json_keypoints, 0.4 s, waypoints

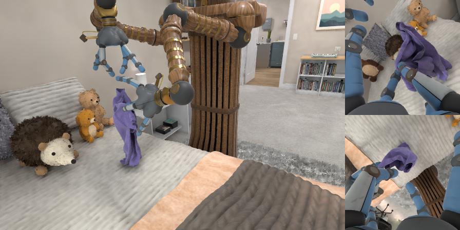R 729 -67 479, 0 0 -100, -100 -9 0, 34, tips 0 -28 179, 139 0 163, 0 26 177, -141 0 162. L 771 23 350, 2 -96 -29, -100 -2 -2, 0, tips 0 -4 177, 116 0 177, -8 -16 183, -129 0 171. Base. Camera 1304 660 618, -74 -56 -37, -59 81 -7
{"right": {"points": [728.8, -66.2, 599.0, 756.0, -64.2, 479.0, 701.8, -68.9, 479.0], "thumb": [0.0, -28.2, 178.5], "index": [138.8, -0.1, 163.4], "middle": [-0.3, 25.9, 177.2], "ring": [-140.8, 0.0, 162.2]}, "left": {"points": [768.1, 137.5, 384.3, 761.0, 22.4, 349.6, 781.0, 22.8, 349.9], "thumb": [0.0, -3.8, 177.2], "index": [115.6, 0.0, 177.3], "middle": [-7.9, -15.5, 183.1], "ring": [-129.2, 0.0, 171.0]}, "base": [0.0, 0.0, 0.000]}

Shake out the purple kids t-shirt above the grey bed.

{"right": {"points": [729.0, -66.0, 598.9, 762.5, -63.5, 478.9, 695.6, -69.3, 478.8], "thumb": [0.0, -33.2, 178.5], "index": [146.3, -0.1, 157.7], "middle": [0.7, 33.9, 178.2], "ring": [-146.2, 0.0, 157.8]}, "left": {"points": [768.0, 137.4, 384.4, 761.0, 22.3, 349.7, 781.0, 22.7, 350.1], "thumb": [0.0, -31.6, 156.8], "index": [115.7, 0.0, 177.4], "middle": [-0.3, 37.4, 139.0], "ring": [-129.7, 0.0, 170.7]}}
